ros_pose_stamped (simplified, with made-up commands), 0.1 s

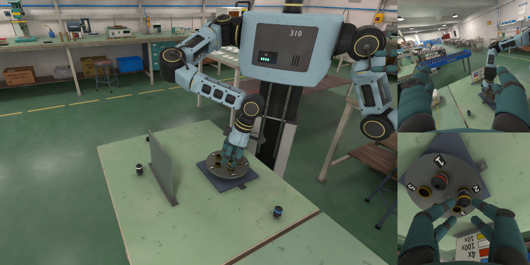R 339 -75 93, 11 -25 -96, 92 40 0, 27, tips 19 -22 131, 19 22 131, -19 22 131, -19 -22 131. L 309 291 476, 49 -87 -7, -87 -48 -16, 112, tips 19 66 131, 19 -66 131, -19 -66 131, -19 66 131. Base. Camera 975 134 596, -76 -40 -51, -47 88 2
right_pose: {position: {x: 0.3390, y: -0.0750, z: 0.0934}, orientation: {x: 0.545, y: 0.827, z: -0.073, w: 0.115}}
right_gripper: {position: 0.0274}
right_thumb: {thumb_x: 0.0189, thumb_y: -0.0216, thumb_z: 0.1307}
right_index: {index_x: 0.0186, index_y: 0.0220, index_z: 0.1310}
right_middle: {middle_x: -0.0186, middle_y: 0.0217, middle_z: 0.1308}
right_ring: {ring_x: -0.0186, ring_y: -0.0217, ring_z: 0.1311}
left_pose: {position: {x: 0.3093, y: 0.2907, z: 0.4759}, orientation: {x: 0.600, y: -0.418, z: 0.614, w: 0.296}}
left_gripper: {position: 0.1117}
left_thumb: {thumb_x: 0.0186, thumb_y: 0.0661, thumb_z: 0.1310}
left_index: {index_x: 0.0186, index_y: -0.0662, index_z: 0.1310}
left_middle: {middle_x: -0.0186, middle_y: -0.0662, middle_z: 0.1310}
left_ring: {ring_x: -0.0186, ring_y: 0.0661, ring_z: 0.1310}
base: {forward: 0.0000, left: 0.0000, turn_left: 0.000}

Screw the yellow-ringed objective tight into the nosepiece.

right_pose: {position: {x: 0.3464, y: -0.0687, z: 0.0911}, orientation: {x: 0.285, y: 0.949, z: -0.037, w: 0.131}}
right_gripper: {position: 0.0275}
right_thumb: {thumb_x: 0.0189, thumb_y: -0.0220, thumb_z: 0.1307}
right_index: {index_x: 0.0186, index_y: 0.0219, index_z: 0.1309}
right_middle: {middle_x: -0.0186, middle_y: 0.0210, middle_z: 0.1308}
right_ring: {ring_x: -0.0186, ring_y: -0.0215, ring_z: 0.1306}
base: {forward: -0.0001, left: 0.0001, turn_left: 0.000}
